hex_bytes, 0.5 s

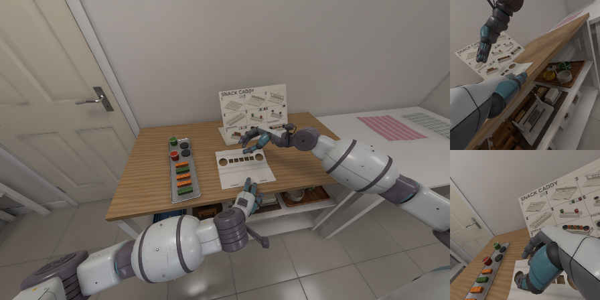R 90 457 516, -82 56 -15, -17 2 99, 35, tips 21 28 153, 30 88 155, 6 78 151. L 86 631 292, 6 98 17, -31 18 -93, 38, tips 73 -128 92, 38 -177 118, 6 -195 120. Camera 1389, 0 68 73, 100 0 0

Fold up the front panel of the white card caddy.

7B29BF8948AE4CA8B1AA380080080080080080080181F8087F68008008008007FED1B8008008007F88038197FF866845
